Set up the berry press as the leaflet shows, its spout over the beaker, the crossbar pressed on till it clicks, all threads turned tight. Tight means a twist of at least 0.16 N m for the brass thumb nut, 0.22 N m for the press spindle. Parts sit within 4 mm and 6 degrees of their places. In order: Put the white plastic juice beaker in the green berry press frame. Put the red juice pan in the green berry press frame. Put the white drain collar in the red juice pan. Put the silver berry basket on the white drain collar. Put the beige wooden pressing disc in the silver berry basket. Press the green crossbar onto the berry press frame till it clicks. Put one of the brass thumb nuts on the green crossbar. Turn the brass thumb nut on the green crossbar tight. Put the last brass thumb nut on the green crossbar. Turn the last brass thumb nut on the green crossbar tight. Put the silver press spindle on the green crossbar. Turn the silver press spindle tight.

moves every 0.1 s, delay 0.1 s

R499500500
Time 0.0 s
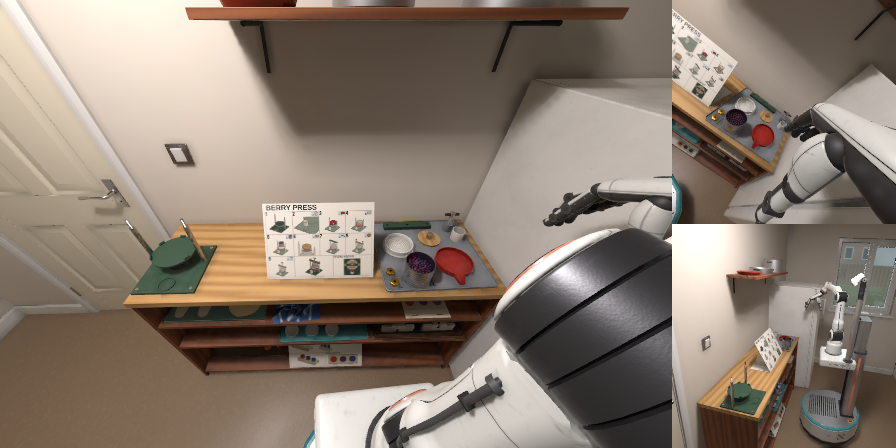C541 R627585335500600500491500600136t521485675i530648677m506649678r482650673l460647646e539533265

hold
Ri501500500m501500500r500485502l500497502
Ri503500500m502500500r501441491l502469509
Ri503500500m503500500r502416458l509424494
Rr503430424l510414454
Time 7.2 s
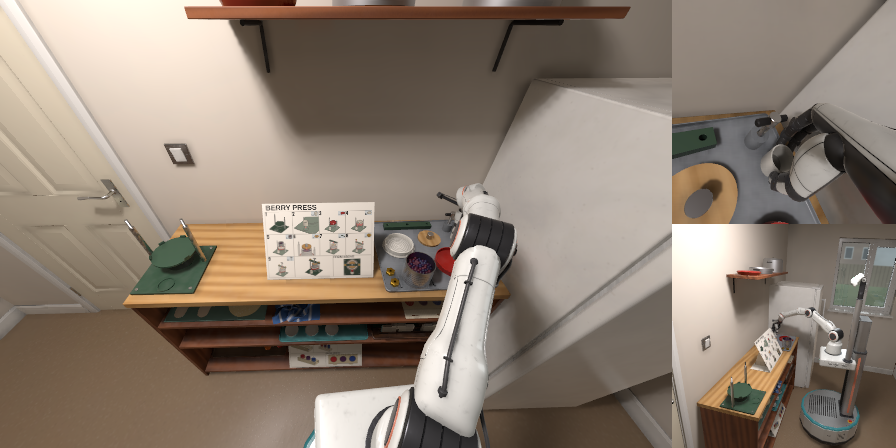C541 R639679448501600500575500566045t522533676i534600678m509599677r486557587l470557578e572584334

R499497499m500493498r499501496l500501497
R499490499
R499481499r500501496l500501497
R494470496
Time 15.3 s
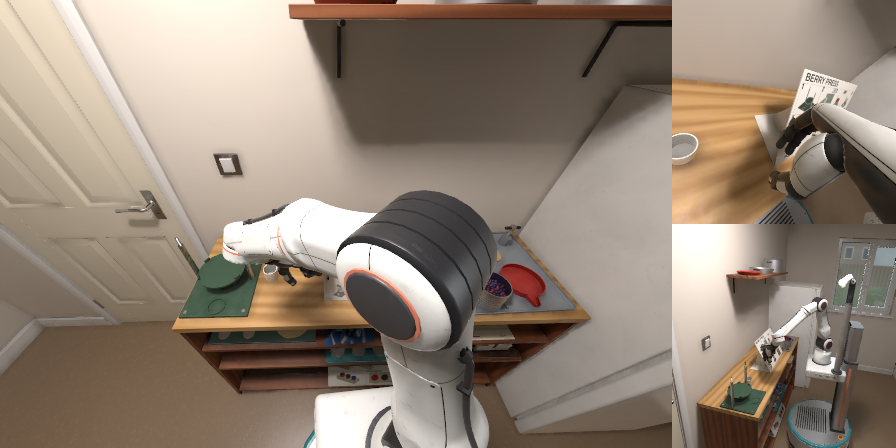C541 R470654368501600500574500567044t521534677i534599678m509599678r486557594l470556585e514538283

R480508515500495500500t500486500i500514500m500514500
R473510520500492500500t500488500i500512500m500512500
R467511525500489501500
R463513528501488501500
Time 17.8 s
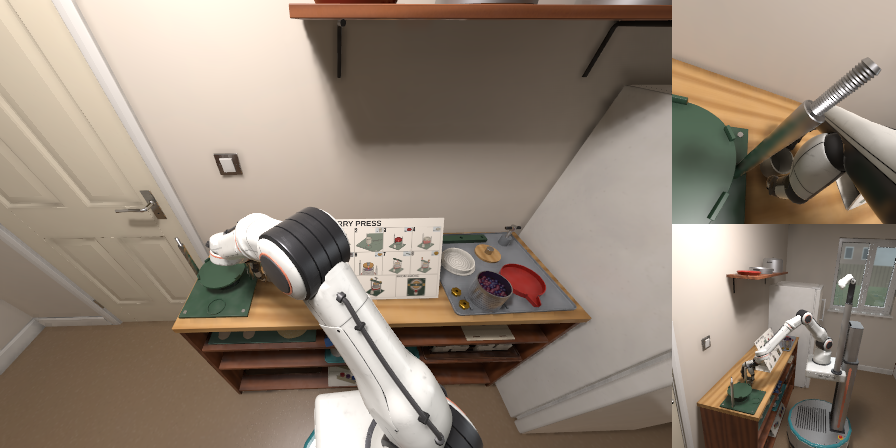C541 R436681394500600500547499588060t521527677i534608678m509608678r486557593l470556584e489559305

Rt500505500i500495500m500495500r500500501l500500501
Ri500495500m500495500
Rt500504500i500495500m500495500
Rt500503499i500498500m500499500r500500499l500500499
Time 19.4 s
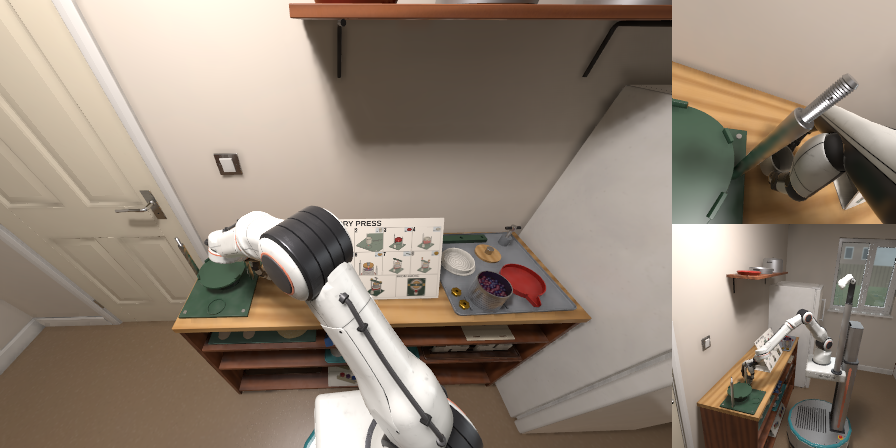C541 R435674392500600500545500589045t521534676i534600678m509599677r486559581l469559574e491555302

R497478475500487500500
R496485473500484500500
R497490473500482500500
R497490474499482500500
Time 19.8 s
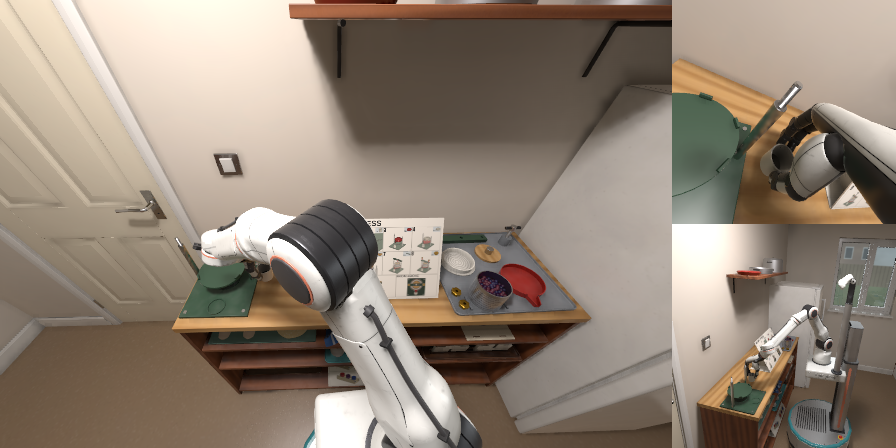C541 R433667382500600501527499596045t521534676i534600678m509599677r486560580l469559572e498546293

R497490475499482500500
R496489475499482500500
R497490476499483500500
R497490476499483501500
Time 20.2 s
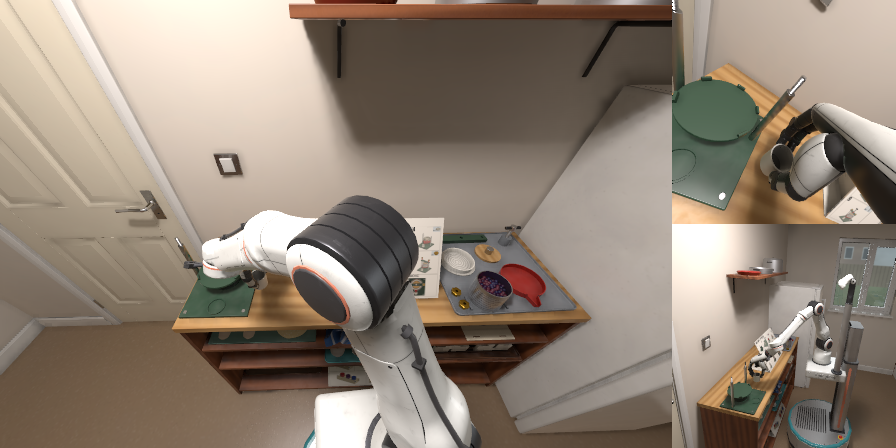C541 R431663371500600501500499600045t521534676i534600678m509599677r486560580l469559572e506541286

R496490475499482501500
R495490475500482501500
R494490475500482500500
R494491476499482500500
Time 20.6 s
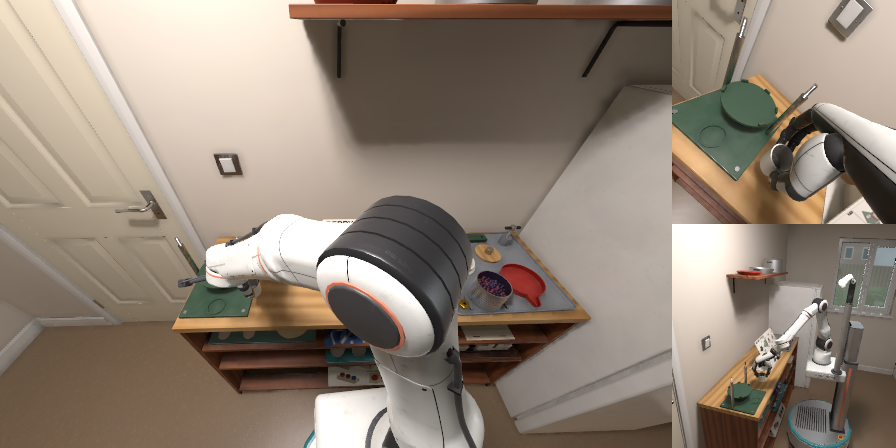C541 R429660361500600501473499596045t521534676i534600678m509599677r486560580l469559572e513537279

R491491477499482501500
R489492478499482501500
R486493480498482500500t502516497r499501499
R483496482498483500500
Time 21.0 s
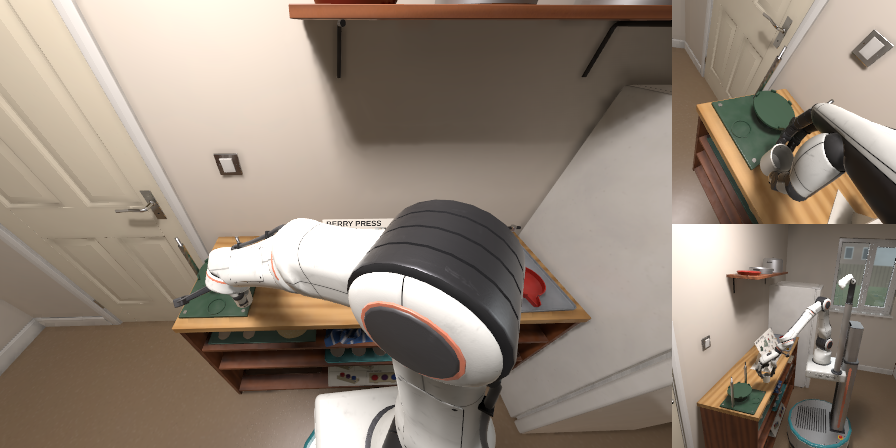C541 R423656350500600501444500583045t521534676i534600678m509599677r486560580l469559572e518535276

R479498488499483501500
R477501495499482501500
R478503502499484501500
R481504505499486501500
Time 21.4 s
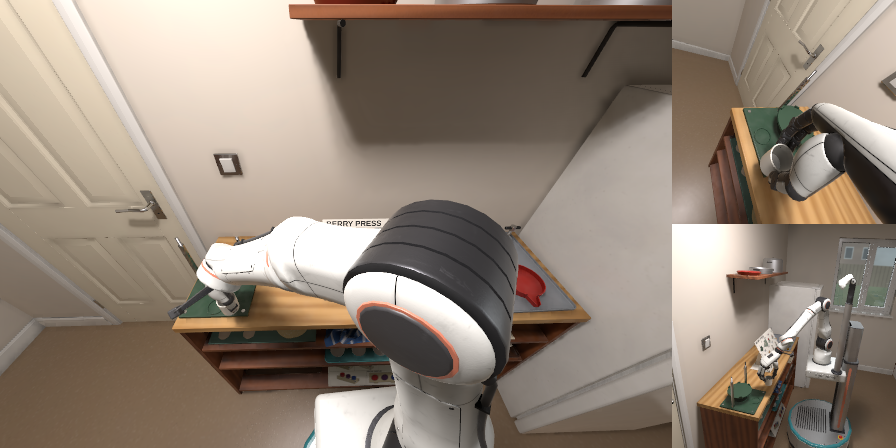C541 R415656347501600501426500568045t522534676i534600678m509599677r485561579l469559572e514537279

R482505506499486501500
R482505507499487501500
R481506508499486501500
R480508508500485501500
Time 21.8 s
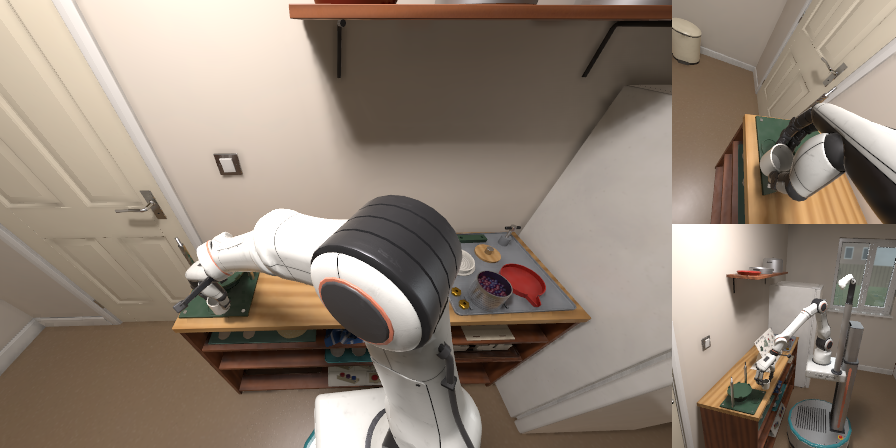C541 R407659349501600500413501550045t522534676i534600678m509599677r485561579l469559572e507540285

R479510508500484502500
R478515509499484502500
R479520511499486502500
R485522508499492502500
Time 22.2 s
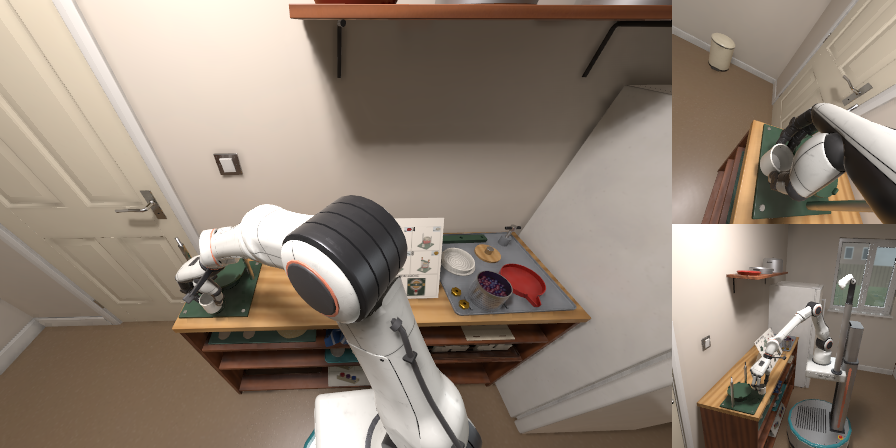C541 R396666353501600500403501525045t522534676i534600678m509599677r485561579l469559572e498548294

R493519504
R498510501500500501500
R500502500500500501500
hold
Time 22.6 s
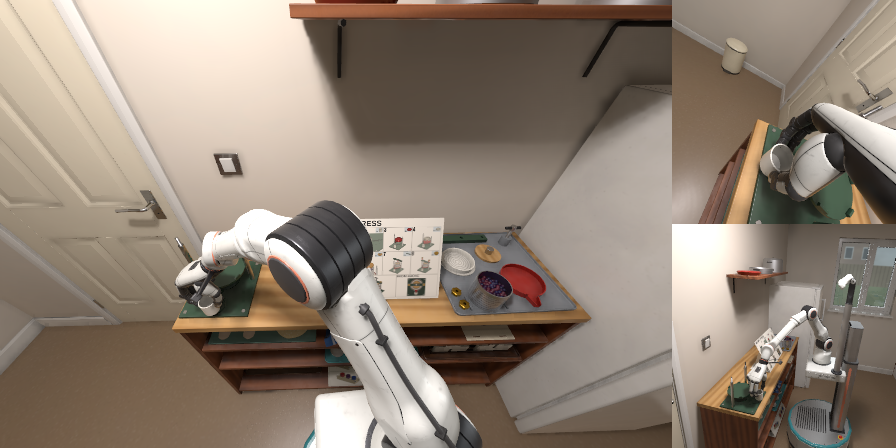C541 R394672355501600500403501523045t522534676i534600678m509599677r485561579l469559572e494551297

hold
hold
R500500501
R500501503501500501500
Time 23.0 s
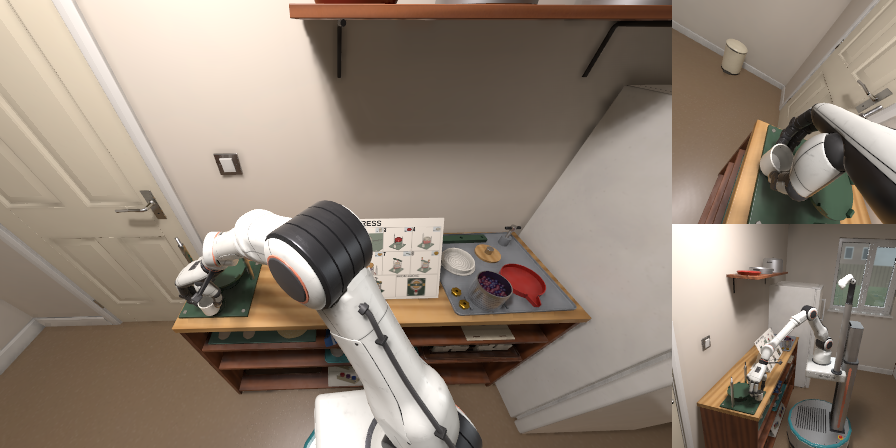C541 R394672355500600500403500523045t522534676i534600678m509599677r485561579l469559572e494551298

R501501504
R501501504
R500501505501500501500
R500501504
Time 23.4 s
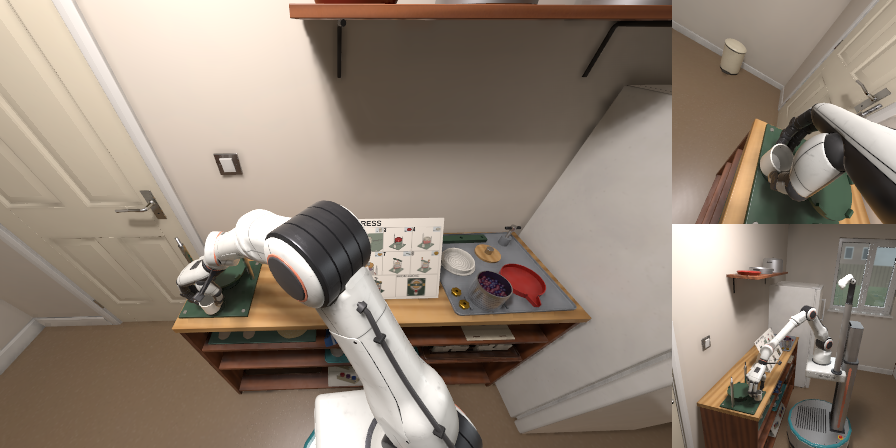C541 R393672357499600501403499523045t522534676i534600678m509599677r485561579l469559572e494552299

R501501504
R501500504
R500501504
R500501504
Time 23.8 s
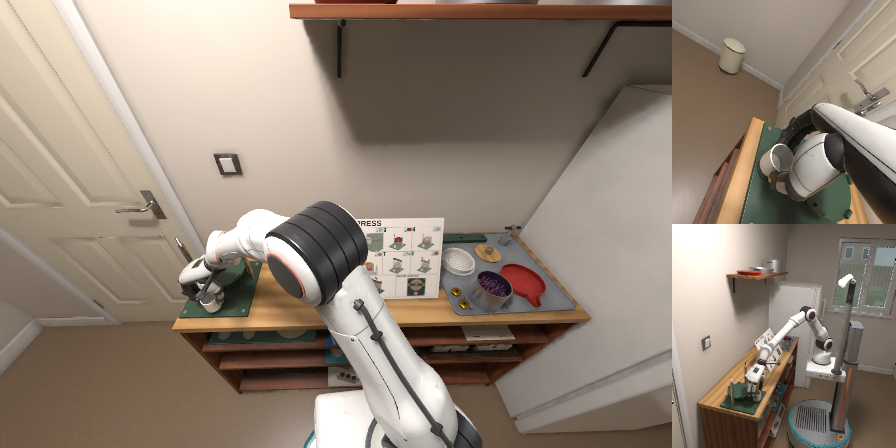C541 R393673359499600501403499523045t522534676i534600678m509599677r485561579l469559572e493553300

R501502503
R501503502
R501504500
R501504499
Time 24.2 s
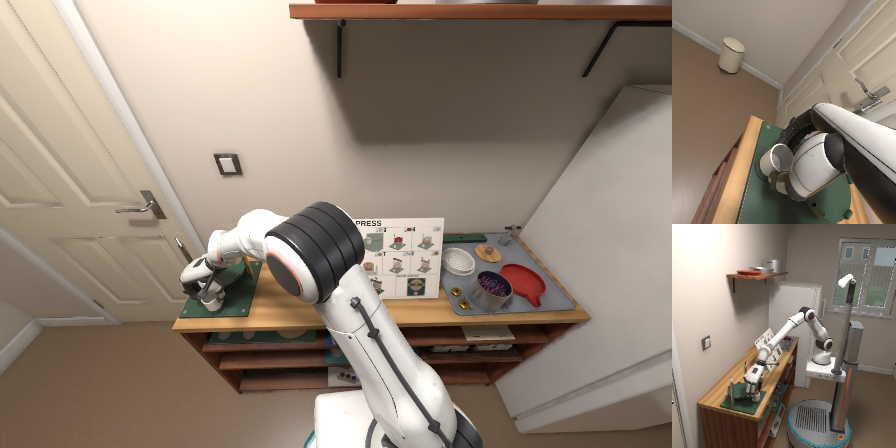C541 R393675360499600501403499523045t522534676i534600678m509599677r485561579l469559572e492554301

R501504499
R501504499
R501504499
R501504499
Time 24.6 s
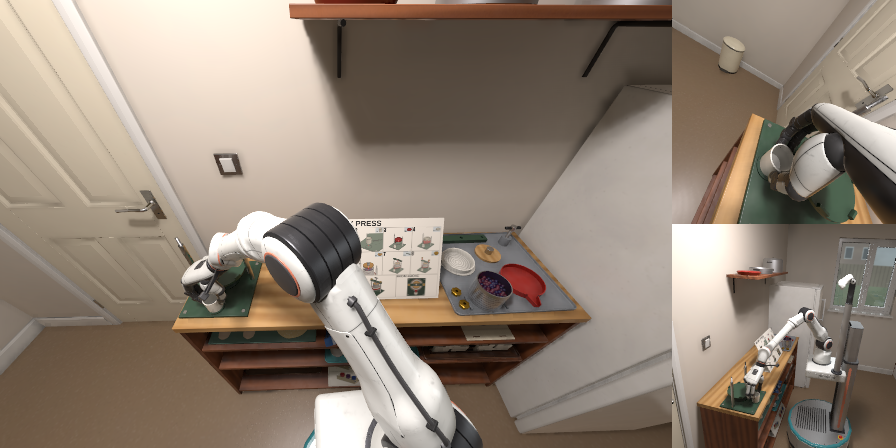C541 R393678360499600501403499523045t522534676i534600678m509599677r485561579l469559572e492555302

hold
R501499499
hold
hold
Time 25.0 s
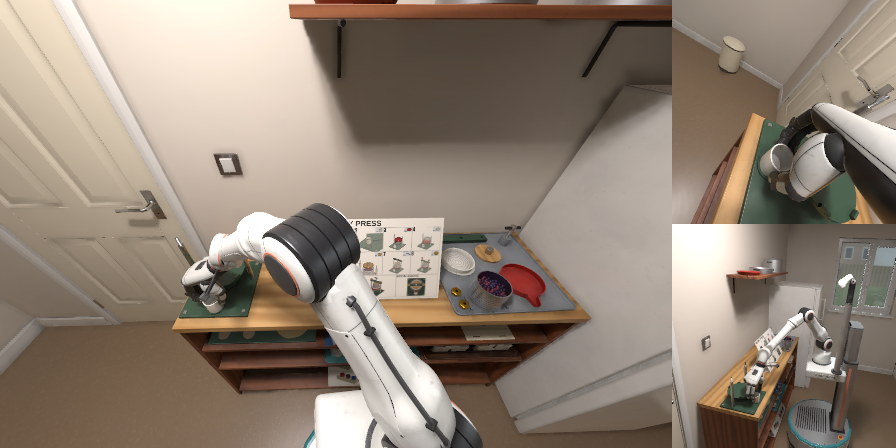C541 R393678360499600501403499523045t522534676i534600678m509599677r485561579l469559572e492555302

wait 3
R501499500t501514497i499493499m499494498
R501498500t500506499i500497499m500497499
Rt500499500i500501500m500501500l500500501
Rt500499500i500501500l500500501
Rt500498500i500502500m500502500l501500500
Rt500498500i500502500m500502500l501500500
Rt500495500i500504500m500505500r500500501
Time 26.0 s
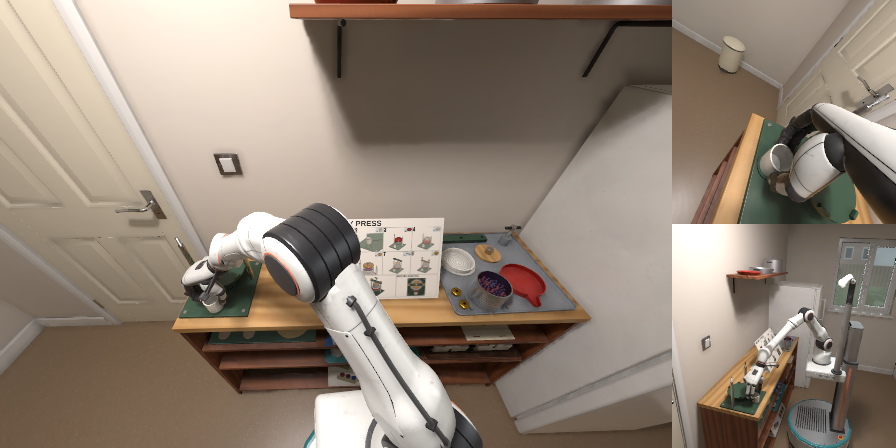C541 R393677360499600501403499523050t522531677i534603678m509602677r485561579l469559573e492555302

Rt500493500i500506500m500507500r500500504l500499502
Rr500498505l501496505
Rr500497510l501497509
Rl501499505
